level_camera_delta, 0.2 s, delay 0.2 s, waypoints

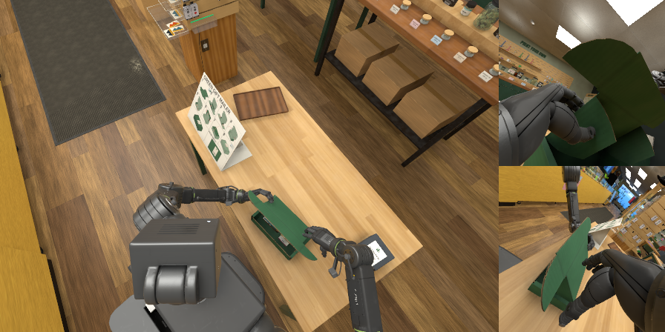R 256 970 157, -3 100 -3, -64 0 77, 81, tips 13 -11 103, 18 90 104, 3 89 105, -11 90 102, -23 88 86. L 96 1070 341, 76 4 -65, -56 55 -62, 31, tips 13 -17 104, 18 -59 105, 3 -61 105, -10 -62 102, -23 -59 92. Base. Camera 1219, 1 90 44, 100 -1 0

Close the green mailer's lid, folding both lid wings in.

R478507500495494490499t500499500i500500500m500500500r500500500l500500500 L500500500499500501498t500499500i500501500m500501499r499502500l499501500 B500500500
